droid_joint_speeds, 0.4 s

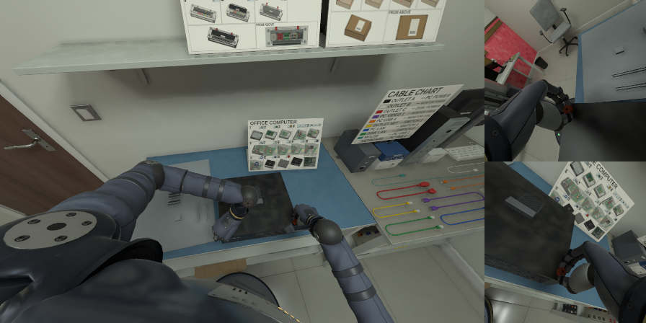R joints 3 21 -35 110 8 -64 20, 438 -93 109, 0 1 -100, 93 36 0, 10, tips 14 33 124, 23 60 125, 5 57 124, -10 41 57, -22 41 52. L joints 48 34 -91 104 75 -102 -135, 288 171 108, 0 0 -100, 86 -51 0, 10, tips 15 -35 124, 24 -61 124, 5 -59 124, -10 -41 56, -22 -42 51. Torso joints 880. Base. Camera 122 27 788, 60 24 -76, 37 -93 0

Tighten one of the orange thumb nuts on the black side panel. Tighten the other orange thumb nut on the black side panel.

[-0.02, -0.03, 0.01, 0.01, -0.07, -0.03, 0.08, 1.00, 0.003, -0.012, 0.005, 0.002, 0.004, 0.000, 0.001, 0.005, 0.005, 0.001, 0.004, -0.002, 0.000, 0.000, 0.000, 0.00, -0.01, -0.01, 0.01, -0.02, -0.01, -0.02, 1.00, 0.000, 0.000, 0.000, 0.000, 0.000, 0.000, 0.000, 0.000, 0.000, 0.000, -0.003, -0.001, 0.000, 0.000, 0.000, 0.000, 0.000, 0.000, 0.000]
